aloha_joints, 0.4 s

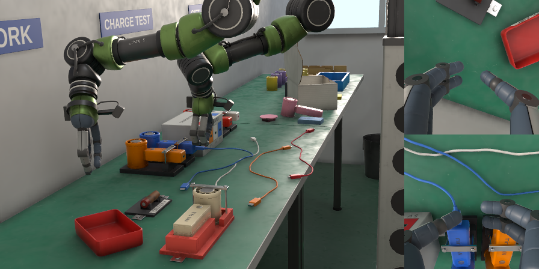R joints -38 6 71 -34 -99 -54, 407 -43 868, 3 0 -100, -7 100 0, 24, tips 0 -21 129, 12 20 130, -12 21 131. L joints 5 17 64 -38 -93 -73, 534 330 916, -1 -1 -100, -34 94 0, 24, tips 0 21 146, 12 -20 146, -12 -21 147. Torso joints 835. Base. Camera -116 1325 1263, 35 -90 -24, -94 -35 -5
[0.092, 0.303, 1.114, -0.666, -1.622, -1.280, 0.19, 0.000, 0.021, 0.146, 0.012, -0.020, 0.146, -0.012, -0.021, 0.147, -0.671, 0.102, 1.236, -0.586, -1.729, -0.939, 0.19, 0.000, -0.021, 0.129, 0.012, 0.020, 0.130, -0.012, 0.021, 0.131, 0.835, 0.000, 0.000, 0.000]

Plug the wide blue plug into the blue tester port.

[0.091, 0.303, 1.114, -0.667, -1.622, -1.280, 0.19, 0.000, 0.021, 0.146, 0.012, -0.019, 0.147, -0.012, -0.020, 0.147, -0.776, 0.101, 1.252, -0.658, -1.603, -1.147, 0.19, 0.000, -0.021, 0.129, 0.012, 0.020, 0.130, -0.012, 0.021, 0.131, 0.835, 0.000, 0.000, 0.000]
